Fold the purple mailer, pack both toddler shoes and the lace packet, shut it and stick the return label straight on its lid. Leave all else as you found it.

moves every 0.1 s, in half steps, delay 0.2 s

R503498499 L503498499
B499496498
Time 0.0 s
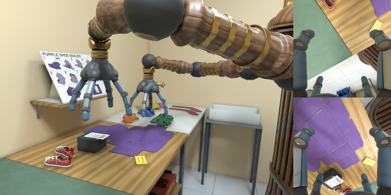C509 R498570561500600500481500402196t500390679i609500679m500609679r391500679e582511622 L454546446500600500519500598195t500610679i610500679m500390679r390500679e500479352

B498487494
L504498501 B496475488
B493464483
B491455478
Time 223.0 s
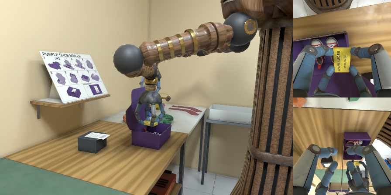C509 R500553622487593465544473414046t500467679i533500679m500532679r468500679e603473691 L502585551501600500528499404067t500544677i542497677m502457677r458502677e481500448

L517530580502488501500e507530585
L510520546502494501500
L502506511
hold
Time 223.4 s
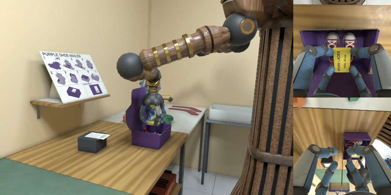C509 R500553623487593465544473414046t500467679i533500679m500532679r468500679e603473691 L506590571501600499540498408067t500544677i542497677m502457677r458502677e480506470

hold
hold
hold
L501498498
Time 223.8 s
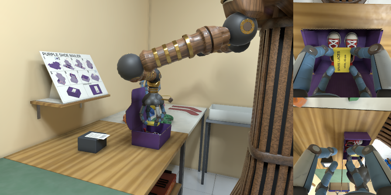C509 R500553622487593465544473414046t500467679i533500679m500532679r468500679e603473691 L506591571501600500540499409067t500544677i542497677m502457677r458502677e481507471

L499498497
hold
hold
hold
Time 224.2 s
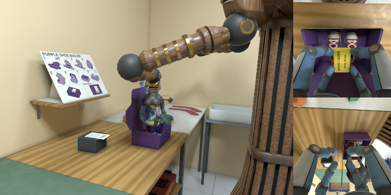C509 R500553622487593465544473414046t500467679i533500679m500532679r468500679e603473691 L506591571501600500540500408067t500544677i542497677m502457677r458502677e481507471

hold
L502522494
L503546492499498502500
L500558494
L499556496e509524503
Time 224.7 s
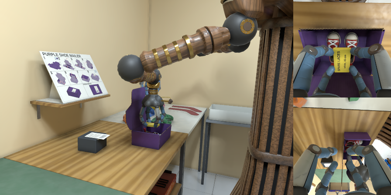C509 R500553622487593465544473414046t500467679i533500679m500532679r468500679e603473691 L506594571501600500540499409067t500544677i542497677m502457677r458502677e481508470

L501546498e508518503
L503530499t501493497i492504497m496509497r507492497e508514503
L503514497t500497499i497503499m497503499r503497499
L501504496t500501500i501500500m500499500r499500500
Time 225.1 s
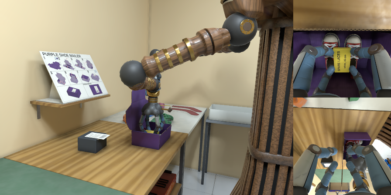C509 R500553622487593465544473414046t500467679i533500679m500532679r468500679e603473691 L506606570500600499541499409067t500544677i542497677m503457677r458502677e484514471

Lt500502500i501501500m499499500
Lt500502500i502502500m499499500r498499500
Lt500503500i502502500m499498500r497499500
Lt500506500i506502500m498494500r492498500
Lt500507501i508503501m497492501r490498501
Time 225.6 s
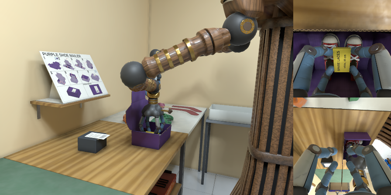C509 R500553622487593465544473414046t500467679i533500679m500532679r468500679e603473691 L506607570500600499541500409073t500547678i545496677m504454677r456503677e484515471

Li508503501m497492501
Lt500502501i505502501m498496501r496499501
Li502501501m499498501r499499501
hold
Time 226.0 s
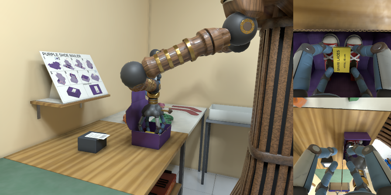C509 R500553622487593465544473414046t500467679i533500679m500532679r468500679e603473691 L506607570500600499541500409087t500554678i553499678m501447678r447501678e484515471

Lm499499501
hold
Lm499499500
hold
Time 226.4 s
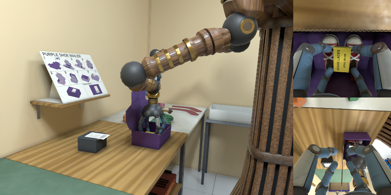C509 R500553622487593465544473414046t500467679i533500679m500532679r468500679e603473691 L506607570500600500541500409088t500553679i554500679m500446679r447500679e484515471

L501496498
L501484498
L501472498
L501466498m500501500
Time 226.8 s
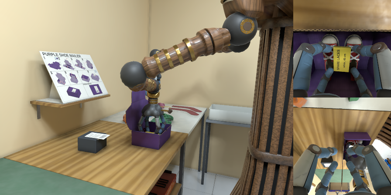C509 R500553622487593465544473414046t500467679i533500679m500532679r468500679e603473691 L506606570500600500541500409088t500553679i554500679m500446679r447500679e484514471

L503462497500502500500t500498500i497500500m500503500r502500500
L510444491500506500500t500492500i492500500m500509500r508500500e486470493
L513426479500512500500t500488500i488500500m500512500r511500500e482458485
L503418465500528500500t500488500i488500500m500512500r511500500e480446472
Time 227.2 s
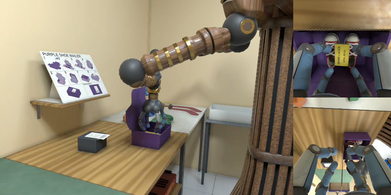C509 R500553622487593465544473414046t500467679i533500679m500532679r468500679e603473691 L506598570500600500540500408086t500552679i553500679m500447679r447500679e483512470

L490416456501544498500t500488500i488500500m500513500r511500500e479434461
L483416450499552497500t500493500i489500500m500511500r511500500
L481416449498552499500t500497499i495500498m500506498r505500499
L483416450498552499500t500499500i498500500m500502500r501500500
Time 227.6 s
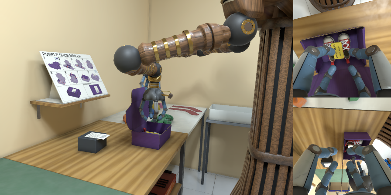C509 R500553622487593465544473414046t500467679i533500679m500532679r468500679e603473691 L506580562500600501515501401056t500537679i539500679m500461679r460500679e478500464

L483420450498552499500m500501500r500500501
L474430453502552501500t500496499i493500498m500507498r507500498e500440445
L464444458506550500500t500499500i499500500m500502500r501500500e506452432
L454464461513548500500t500498500i497500499m500503499r503500499e516478421
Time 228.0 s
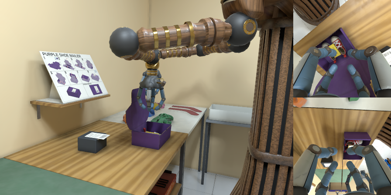C509 R500553622487593465544473414046t500467679i533500679m500532679r468500679e603473691 L501560551499600501470501405048t500535678i534500679m500467679r465500679e476482449

L447480465519546500500t500495498i493500497m500507497r507500497e526500412
L440488467523546500500t500500501i500500501m501500500r501500500e534514408
L436492470523546500500t500496498i494500498m500505498r506500498e535518417
L436492470523544500500t500502502i504500503m500494503r496500503e536522426
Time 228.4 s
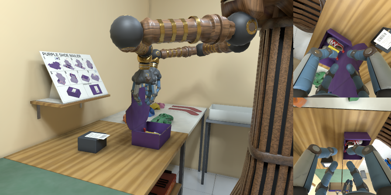C509 R500553622487593465544473414046t500467679i533500679m500532679r468500679e603473691 L489555544502599515438513423038t500531677i528500676m500473676r471500676e482480429

L436492470525544502500t500501501r497500502e537528436
L436494470525546502500m500495502e533528448
L441494474523544501500
L463494483515526501500i501500500
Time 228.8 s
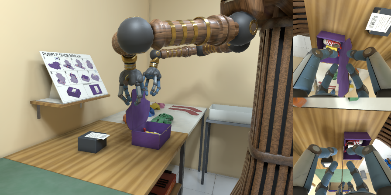C509 R500553622487593465544473414046t500467679i533500679m500532679r468500679e603473691 L476554538509595529418523448044t500532679i531500679m500468679r468500679e488483417

hold
hold
hold
hold
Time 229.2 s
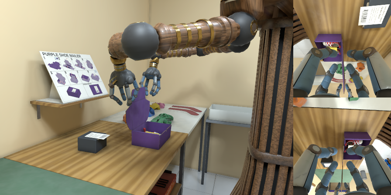C509 R500553622487593465544473414046t500467679i533500679m500532679r468500679e603473691 L470553536514593535410527465045t500533679i532500679m500468679r468500679e492488411

hold
R503516491 L502518507
R505534480500502500500 L504536514
R503542478500504500500 L504542518
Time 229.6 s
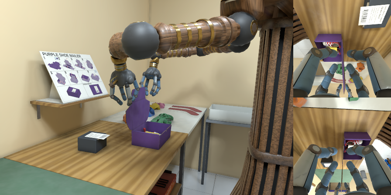C509 R500554622487593465544474414046t500467679i533500679m500532679r468500679e603473691 L470553536513593535410527464045t500533679i532500679m500467679r468500679e492487411

R503540480500504500500t500503500i497500500m500497500r502500500e489518496 L504538518t500497500i497500500m500503500r503500500
R502532482t500503499i495500498m500495498r504500498 L504532512t500497498i495500498m500504498r504500498
R500526487t500510496i485500494m500486494r514500494 L508526509t500491496i486500494m500513494r513500494
R499524489t500501499i498500499m500498499r501500499 L506524508t500498499i497500499m500502499r502500499e495508513
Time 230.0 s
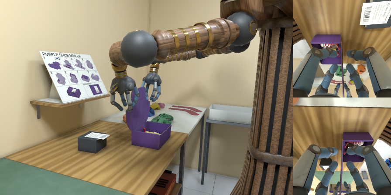C509 R500564617487593465542473413042t500469679i531500679m500530679r469500678e601478690 L470563540514593535411527464042t500530679i530500679m500469679r470500679e491494416

R499522491t500505498i492500497m500493497r507500497 L506524508t500494498i492500497m500508497r508500497
R499520491t500497503i505500504m500505504r495500504 L504520506t500504503i505500504m500495504r495500504
R499516491t500500502i500500503m500501503r499500503 L504516506t500500502i500500503m500499503r499500503
R498512493t500501502i501500503m500501503 L504512506t500500502i501500503m500499503r499500503
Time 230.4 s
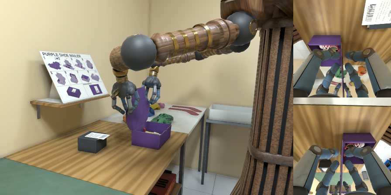C509 R500569615487593465542473413030t500474677i523500676m500524676r476500676e599482689 L471569542514593535410527464029t500525677i523500676m500476676r476500676e491496417

R500512494t500504501i497500501m500497501r503500501 L505512504t500496501i497500501m500503501r503500501
R501508496t500503499i495500498m500496498r504500498 L504508501t500497499i495500498m500504498r504500498
R503502499500504500500t500512494i481500490m500482491r518500491 L502502501500498500500t500488494i481500490m500518491r518500491
R503498499496522492500t500501500i499500500m500499500r502500500 L503498499496480492500t500498500i499500500m500501500r501500500
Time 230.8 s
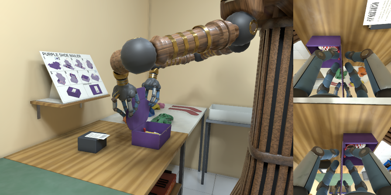C509 R499572614487593465542473413029t500476679i523500679m500524679r475500679e598484688 L472571543514593535410527464029t500524679i523500679m500476679r476500679e491498418

R503498499494542485500t500504499i495500498m500495498r504500499e494498498 L503498499494460485500t500495498i494500497m500506497r506500497
R507498498494550485500t500505498i494500497m500494497r506500497 L505498498494450485500t500494497i491500495m500509495r509500495
R510498495493550489500t500497502i506500503m500505503r496500503e513500505 L512498496498450487500t500503502i506500503m500495503r495500503
R514496490493546496500i508500504m500507504e521502505 L516496495501454492500t500505503m499493505e512512483
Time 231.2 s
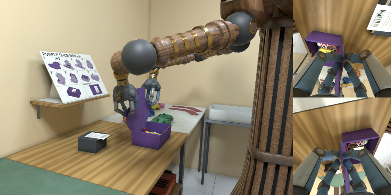C509 R499572614486593465520468407018t500480677i516500676m500518676r481500676e598483688 L472571543513593535422532446017t500519677i516500676m500482676r483500675e491499418

R517496489494542498500t500494503m499509505e525504507 L518496496502456494500t500506503i513500506m499490505r488500506
R517498489494542498500m498507503 L520498496503458497500t500504502i506500502m498493503r495500502
R517500489496544501500m497504502r499500500 L520498496503458497500m497495502
R516500484495546502500m496503501 L523498501506454496500m496497502
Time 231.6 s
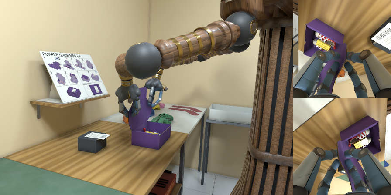C509 R502571612478592467486464408026t500477679i522500679m502523679r478500679e603483690 L475571543506592539448536422026t500523679i522500679m502477679r477500679e494501414

R515498480493550502500 L524500504508448496500i499500500m495498501r501500500
R516498478491552501500m495502500 L526500505508446496500
R514500477492554504500m495501500 L525498507507448498500m495500500
R510500476492554504500m496500500e513562487 L524498510507448498500t500499500m495501500
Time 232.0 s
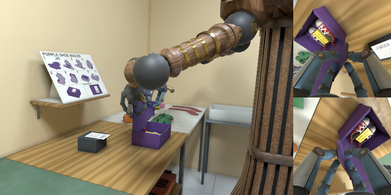C509 R505571609466590474454459421031t500475680i522500679m501525680r478500679e610488690 L479571543493590543481541411031t500525680i523500679m502474680r477500679e500509410

R507498475492552504500t500501499m497498499 L523500514510448497500m495502499
R504498476492552506500t500502499 L520500515510448497500t500498499
R502498475492552506500m499497499 L520500515510448497500t500498499m497503498e521562539
R501500477492548506500m499497499 L518500517509452499500t500497499
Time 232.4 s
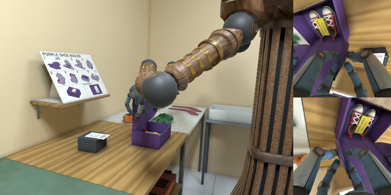C509 R506571605455588484428454448031t500475680i522500679m499526680r477500679e614501688 L483570545477588542518546413031t500525680i522500679m499474680r477500679e507522412

R499500478492544504500t500503499m499496498 L514500515509456499500m498504498
R498500480492542504500m500496498 L512500515509458499500t500497499
R496500480492540504500t500503499 L509500516507460498500
R496500482492536506500m500495498 L508500513510466497500t500497498m499505498
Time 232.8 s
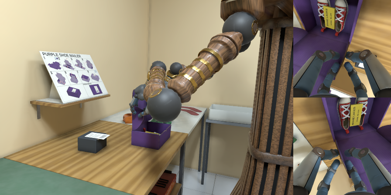C509 R506571601448586496416449480030t500476679i522500679m499525680r477500679e613518681 L486570549465586538548551429029t500524680i522500679m499475680r478500679e511535420

R496500486492530506500t500503499 L506500513511470498500
R496500486492528506500e491540470 L506500513511470498500m499505497
R494500485490528505500e491538470 L506500513511472498500m499505497
R496500488492526506500m499495498 L504500512509476499500t500497499m499505497
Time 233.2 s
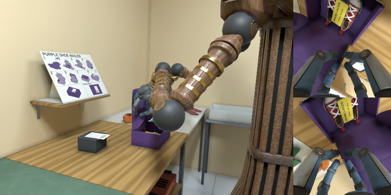C509 R505571598446584504416445506028t500477679i522500679m500524679r477500679e611530673 L487570552458584534565554448028t500524679i522500679m499476680r478500679e516546429

R496500492494520504500 L503500510507480498500m500505498
R498500495497512503500 L502500505504488499500t500497499
L502500501502496501500
Rm498496498
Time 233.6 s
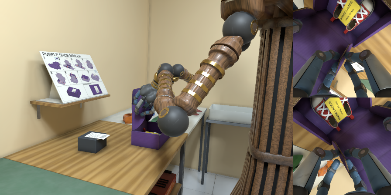C509 R503571596444582508421444524026t500477679i522500679m501523679r477500679e609539666 L487571554454583532574556463026t500523679i522500679m501477679r478500679e521553436

Rt500502499
Lm498505498
hold
R501498498m497496498
R499498497
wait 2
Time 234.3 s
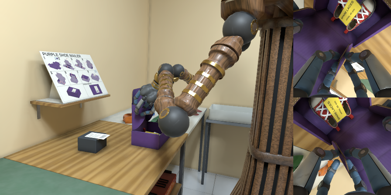C509 R503571596444582509421444524026t500477679i522500679m500523679r477500679e609539666 L487571554453582532574556463026t500523679i522500679m500477679r478500679e521553436

hold
Lm497504498
R503498499500496500500 L501498496500502500500
R507498504510478497500 L501498492492522504500e474470478
R511498512519458494500 L499498485482542509500e452444460
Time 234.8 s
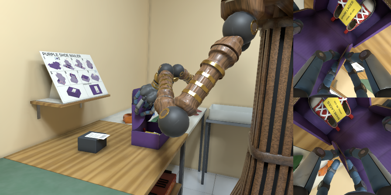C509 R503571596444582508421444523026t500477679i522500679m500523679r477500679e609538666 L487571554454583532574556463025t500523679i522500679m500478679r478500679e521552435

R510498514522450493500 L496498480478550509500e452434456
R509498516522448493500 L496496480478552509500m499503499e454430455
R509498518519444494500t500501499m499498499 L494496479482556511500e459422448
R507496522518438496500m500499500 L492498480484562509500t500499499
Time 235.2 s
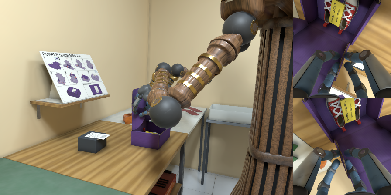C509 R505571599446584502417447484023t500478679i522500679m498521678r477500679e609523677 L486571550460585535551552431023t500522679i522500679m498479678r478500679e511539426

R507496523518436496500m501500500 L490498480485566507500m500501500
R507496523516438495500t500497500i503500500m502505501r497500500 L488496479485564507500t500502500i503500500m501496501r497500500
R509486522512444496500t500494501i505500500m502508501r495500500 L491484478487556506500t500506501i505500500m502492501r495500500
R514472520510456497500t500494501i505500500m501507501 L496470475492544506500t500506501i505500500
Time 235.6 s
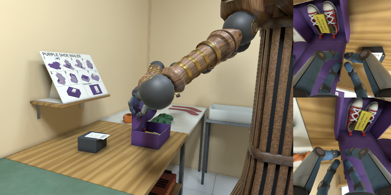C509 R506571603450586491431454444022t500479678i522500679m499520678r477500679e611507685 L485571547470587540513545412021t500521678i522500679m498481678r477500679e505524417

R523452519505474498500e514414522 L506452470495526502500
R533436515503488499500 L514436465498512499500t500502500
R535430514500494500500 L517430463500506500500e503448467
R534430512501498498500t500503500i497500500m500498500r503500500 L514434467501502498500t500503500i503500500m500497500r497500500e503450472
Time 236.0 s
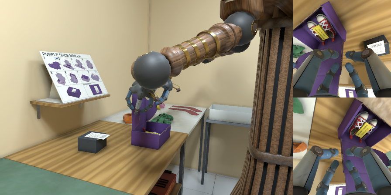C509 R511561607455588484449460424035t500472679i527500679m500527679r473500679e615482692 L485561540478588542486540409035t500527679i527500679m500473679r473500679e501505407

R517434499501510490500t500505500i495500500m500495500r505500500 L498454474500486487500t500508500i508500500m500492500r492500500
R496440486503522484500t500505500i495500500 L482476477497470478500t500513500i513500500m500486500r486500500
R486442480505526480500t500505500i494500500m500495500r505500500e412440485 L473488480496464475500t500516500i517500500m500483500r483500500e491498508
R486440480505528480500t500505500i494500500m500495500r505500500e410434480 L475488481498462476500t500518500i519500500m500481500r481500500e492498510
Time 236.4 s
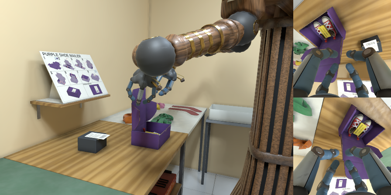C509 R515546608459591488441464427028t500477679i524500679m500524679r476500679e613470693 L485550534482590539499540408049t500535679i534500679m500466678r466500679e502498402

R486442478505528480500t500505500i494500500m500495500r505500500e412440474 L479486480498462476500t500517500i518500500m500482500r482500500
R485448476505526480500t500505500i494500500m500495500r506500500e413446470 L481486481498464476500t500511500
R474458470504522482500t500505500i494500500m500495500r506500500 L480490485498464476500
R462470464501518484500t500505500i494500500m500495500r506500500 L477496488498462476500
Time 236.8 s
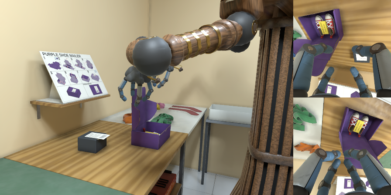C509 R512536604471596497425475439018t500482679i518500679m500519679r481500679e599459689 L480548530488593534529536411087t500554679i552500679m500448678r447500679e501498403

R453484459499514485500t500505500i493500500m500494500r506500500 L472504495495462477500
R448494455499510485500t500505500i493500499m500494499r506500499 L468512500494462479500
R448500455500510487500t500505500i493500499m500494500r507500500e416498450 L466522505493462483500e479500531
R450500455499510489500t500506499m500493499r507500499e424498451 L464530511491462482500
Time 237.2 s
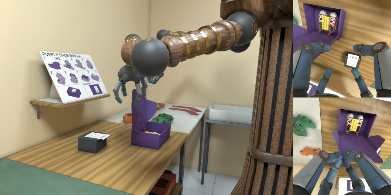C509 R504530596483599500415485449007t500487679i512500680m500514680r487500680e580453681 L474548528496596529559526424094t500557679i557500679m500443678r443500679e499499406

R451496458498508489500t500506499m500493499e430504451 L465534516491460482500
R451498458498508489500t500507497i490500495m500492496r509500495e431508447 L464536517493460485500
R452500456499510489500t500507496m500491495r510500495e433508443 L464536517493460485500
R455498459499508489500t500507496i491500495m500492495r509500495e440508446 L467532516493464485500
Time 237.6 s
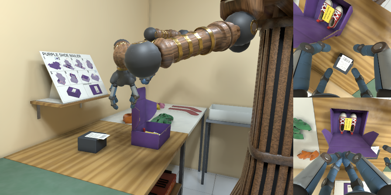C509 R492530586494600500411494455004t500489681i511500682m500512681r489500682e562452670 L466556530503597523583511445094t500557679i557500679m500443678r443500679e494500413

R472498476i490499495m500491495r510500495 L480518510494478492500
R496498494500502500500i491500495 L497504503
Rr509500495
hold
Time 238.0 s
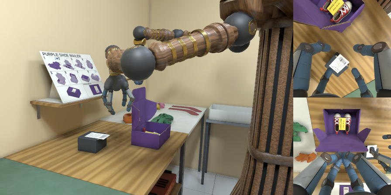C509 R484531579500600500408501460003t500490681i511501681m500512681r489501681e550453659 L460562532507598519593500464094t500557679i557500679m500443678r443500679e491503421

Rm499491495
hold
R499500502i491501495m499492495r509501495 L499500502
R501500503t500506496i492501495
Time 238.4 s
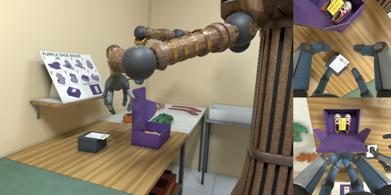C509 R485530579500600500408500460003t500490680i511501681m500512681r489501681e551453659 L460562532507598519593501463094t500557679i557500679m500443678r443500679e491503421

Rr508501495
Rm500492496
hold
Rt500505497
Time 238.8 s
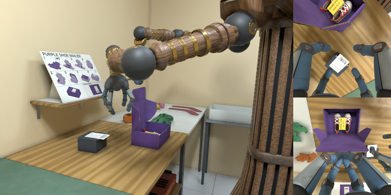C509 R484531579500600500408500460003t500490680i511501680m500512680r489501681e551453659 L460562532507598520593501463094t500557679i557500679m500443678r443500679e491503421

R504508501
R506524500
R506530500i493501496
R504522499r507500496
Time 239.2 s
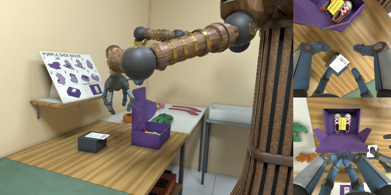C509 R484533579500600500408500460003t500490680i511501680m500513680r489501680e551455660 L460562532507598520593501463094t500557679i557500679m500443678r443500679e491503421

R503512499
R504510499
R513510498499498502500t500504497m500493496
R528510493502498507500t500508495i484500494m500487492r514501492
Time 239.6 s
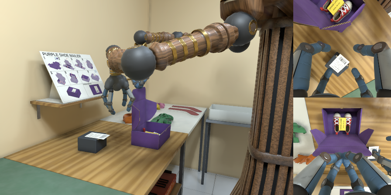C509 R485537579500600500408500460001t500491679i510502680m501511680r490500680e550457660 L460562532507598520593501463094t500557679i557500679m500443678r443500679e491503421

R538512488503500510500t500519488i467499483m499472481r529501481e508492507
R540514488505502510500t500529480i454499469m499460468r541501467e505492504
R537518490505502510500t500530479i453499465m500458466r543501465e506498506
R532522492506500513500i453499464e503504503
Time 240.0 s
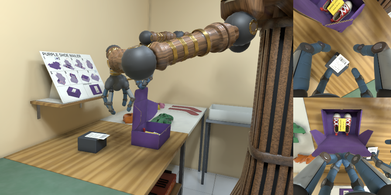C509 R490537577494600502409495459000t500492678i508502681m500510679r490500680e552456661 L460562532507598520593501463094t500557679i557500679m500443678r443500679e491503421

R527524495506500513500e500506500
R523526495504500512500i453499463e500506500
R521524494503502510500t500529479r544500464e498508499
R520520496504502508500t500530479i452498462r544499464e497502497
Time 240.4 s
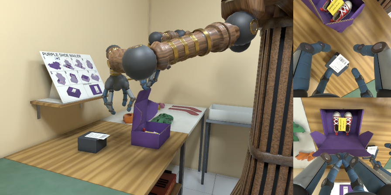C509 R496539574483598506410487459000t500492679i508502682m499510679r490501680e553453662 L460562532507598520593501463094t500557679i557500679m500443678r443500679e491502421

R521516494504500512500t500529479i453499463m501458467r544499465e497504497
R525518494507500515500t500525483i458499470m500464473r538499471e493508496
R525520494509502518500t500519487i467500478m500471480r531499479e489502490
R523522495508502520500t500513491i476500486m499480487r522498486
